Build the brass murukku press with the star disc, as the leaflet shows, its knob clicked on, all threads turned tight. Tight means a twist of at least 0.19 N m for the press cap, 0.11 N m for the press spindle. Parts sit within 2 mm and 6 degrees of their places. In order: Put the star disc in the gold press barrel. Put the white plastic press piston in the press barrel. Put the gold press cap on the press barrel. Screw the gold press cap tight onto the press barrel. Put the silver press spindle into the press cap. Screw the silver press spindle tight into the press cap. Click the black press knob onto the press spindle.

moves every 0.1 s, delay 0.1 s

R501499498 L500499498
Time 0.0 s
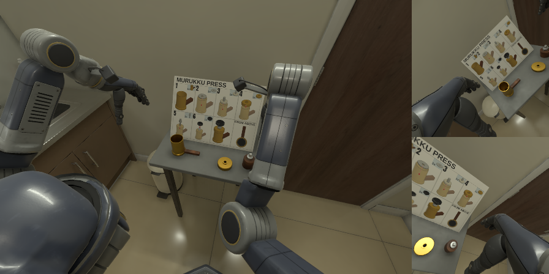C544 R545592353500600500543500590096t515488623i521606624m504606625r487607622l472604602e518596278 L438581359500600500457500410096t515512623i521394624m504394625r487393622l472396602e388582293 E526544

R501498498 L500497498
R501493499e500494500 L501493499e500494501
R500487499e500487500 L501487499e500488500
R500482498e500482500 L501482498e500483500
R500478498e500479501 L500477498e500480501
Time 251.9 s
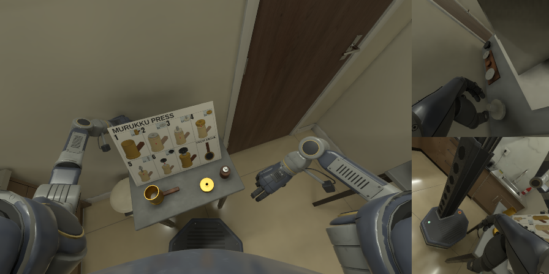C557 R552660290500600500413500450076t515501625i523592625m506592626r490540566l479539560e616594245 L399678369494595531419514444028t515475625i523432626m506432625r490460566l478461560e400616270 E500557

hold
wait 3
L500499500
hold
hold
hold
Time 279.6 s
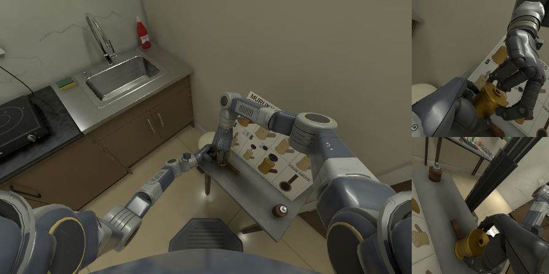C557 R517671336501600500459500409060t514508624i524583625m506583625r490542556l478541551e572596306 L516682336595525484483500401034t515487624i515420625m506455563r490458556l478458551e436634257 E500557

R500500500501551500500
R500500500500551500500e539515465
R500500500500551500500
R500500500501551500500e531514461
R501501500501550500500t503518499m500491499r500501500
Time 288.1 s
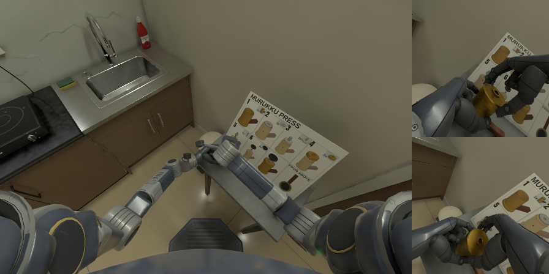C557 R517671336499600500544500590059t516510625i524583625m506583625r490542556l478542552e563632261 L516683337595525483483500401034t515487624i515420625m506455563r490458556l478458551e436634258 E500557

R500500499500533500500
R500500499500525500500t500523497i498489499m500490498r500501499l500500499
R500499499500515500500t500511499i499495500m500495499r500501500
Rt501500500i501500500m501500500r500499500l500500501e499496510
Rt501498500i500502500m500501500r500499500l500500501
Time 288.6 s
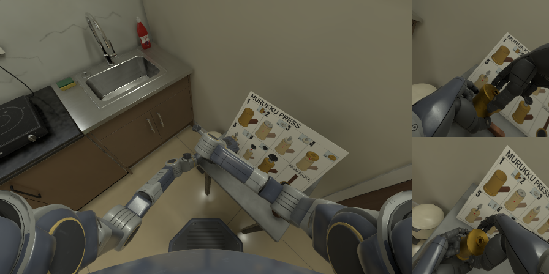C557 R517671336500600501579500561060t515509625i524583625m506584625r490543556l478542551e558629273 L516683336595525484483500401034t515487624i515420625m506455563r490458556l478458551e436634257 E500557

Rt501497500i500503500m500503500
R499500499500494500500t500497500i500504500m500504500
R500500499500486500500t500493500i500507500m500507500r500499502l501499502
R501500498499477500500t499495500r500499506l501498503
R501500498499469500500l501497504
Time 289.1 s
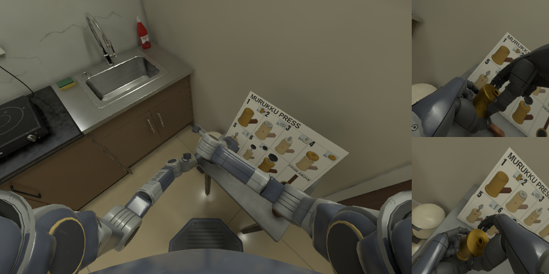C557 R517671336500600500570500572072t516503625i524590625m506590626r490541557l478541553e561631268 L516683336595525484483500401034t515487624i515420625m506455563r490458556l478458551e436634257 E500557

R500500498500464500500i499501500l501498503e513508463
R500499499501462501500r500500502l501499503
R500499499500461501500r500500502e510503467
R500499500501459500500r500500502e524495486
R501499501501458500500r500500502l500500502
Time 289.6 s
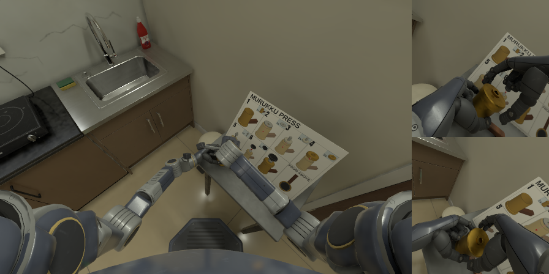C557 R517671336499600499508501600076t515501625i524592625m506592625r490540563l479538557e569632252 L516682337595525484483500401034t515487624i515420625m506455563r490458556l478458551e436634258 E500557

R502500500500456500500r500500502
R502501499500453500500r500500502
R502500499500453500500l500501501
R502499500499456500500
R502498501499458500500
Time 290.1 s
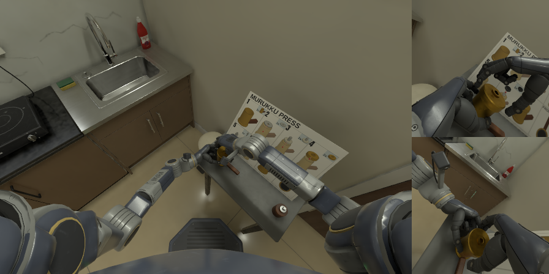C557 R517672336500600500430500571077t515501625i523592625m506592625r490540566l478539559e595614269 L516682337595526484483500401034t515487624i515420625m506455563r490458556l478458551e436634258 E500557

R501498502500459500500
R500498502500458501500
R499498501500455501500
R498498500500451501500
R498498500500449501500
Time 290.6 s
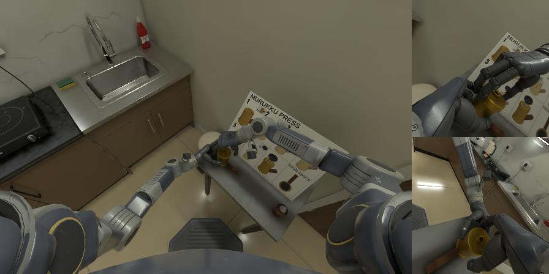C557 R518672336501600500400501498077t515501625i523592625m506592625r490540566l478539560e593602288 L516682336595526484483500401034t515487624i515420625m506455563r490458556l478458551e436634257 E500557

R498498500500449500500
R499498500500449500500e460483540
R499499499500450500500
R499499499500450500500
R499499499500450500500t500502500i500498500m500498500e452485525
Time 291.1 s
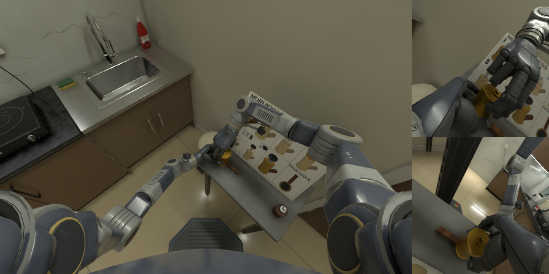C557 R517671336500600500443500418077t515501625i523592625m506592625r490540566l478539560e572595306 L516682336595525484483500401034t515487624i515420625m506455563r490458556l478458551e436634257 E500557

R500499499500454500500t500504500i500495500m500495500
R500499499501460500500t500504500
R500500499501469500500t500504500i500495500m500495500
R500500499500477500500t500504500i500495500m500495500e481493505
R501499499500486499500t500504500i500495500m500495500
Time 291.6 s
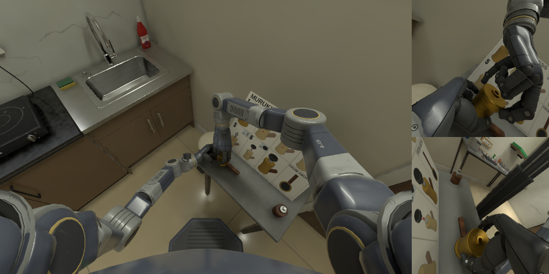C557 R517671336500600500514500401067t515505625i523587625m506587626r490540566l478539560e556590312 L516682336595525484483500401034t515487624i515420625m506455563r490458556l478458551e436634257 E500557

Rt500504500i501500500m500495500
Rt500504500m500500499
Rt500503500i500498500m500498499
Rt501511500i499493500m500494499r500500498l501500498
R500500499t501519498i499488499m500488498r500500497 Lt501475496i503526494r500499500
Rt502522497i499487499m500487498l501500497
Rt502523497i499487499m500487498r500500497
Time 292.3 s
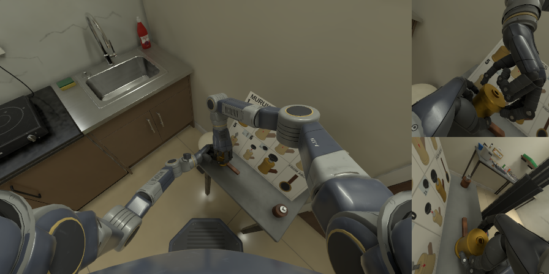C557 R517671336501600500522500402060t515510624i524584625m506584625r490540564l479539558e555590313 L516683336595525484483500401034t515487624i515420625m506455563r490457556l478458551e436634257 E500557

R500499499500505501500t502524497i499487499m500487498r500500497l501500497
R501499499500512501500
R501500499500519500500i498486499r500500497l500500498
R500500499500523500500l500500498
R500500499500530500500
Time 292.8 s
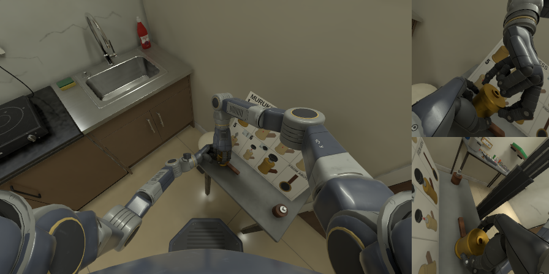C557 R517671336500600500496500400059t514510624i524584625m506584625r490540560l479539554e560592311 L516683336595525484483500401034t515487624i516420625m506455563r490457556l478458551e436634257 E500557

R500500499500536500500t503524497r500501497l500501498e529507490
R501500499500542500500
R501500499500547500500e543512477
R501500499501550500500
R501500499501551500500r499501499l500501499e543515465
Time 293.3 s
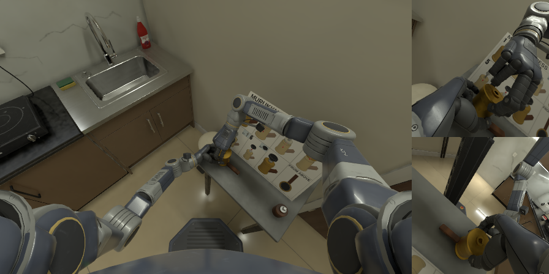C557 R517671336500600500425500434059t515510625i524584625m506584625r490541557l479540552e581598301 L516682336595525484483500401034t515487624i516421625m506455563r490457556l478458551e436634257 E500557

R501500499500552500500
R501501499500551500500e533513461
R501501499501548500500r500502499
R501501499501545500500
R501501499500542499500
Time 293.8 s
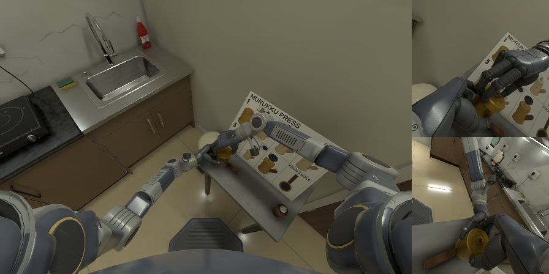C557 R517671336500600500402500520059t516510625i524584625m506584625r490543556l478541551e597604281 L516682337595525484483500401034t515487624i515420625m506455563r490457556l478458551e436634257 E500557

R501501498500540499500
R500501498500539500500
R499501498500540500500
R499501498500542500500
R499501498500545499500
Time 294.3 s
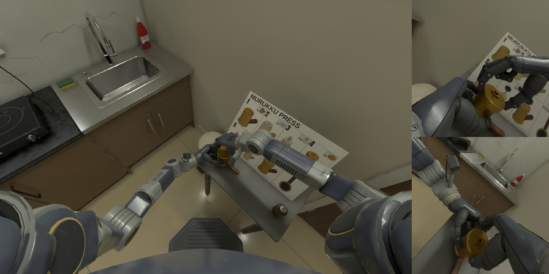C557 R517671336499600500442500582059t516510625i524584625m506584625r490543556l478541551e593618264 L516682337595526484483500401034t515487624i516420625m506455563r490457556l478458551e436634257 E500557

R499501499500548499500
R499500499500548499500
R499500499500545499500e447521488
R500501498500543499500e470507513
R500501498500541499500e485498532
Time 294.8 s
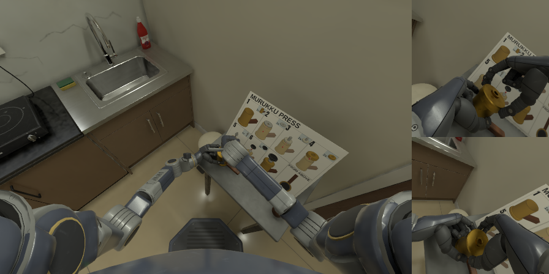C557 R517672337499600500524500597059t515509625i523583625m506583625r490543556l478541551e567632255 L516683337595525484483500401034t515487624i516420625m506455563r490457556l478458551e436634258 E500557

R500501498500539499500
R500500499500535500500
R500500499500529500500
R500500498500523500500t507526497i498489499
R500500498500518500500
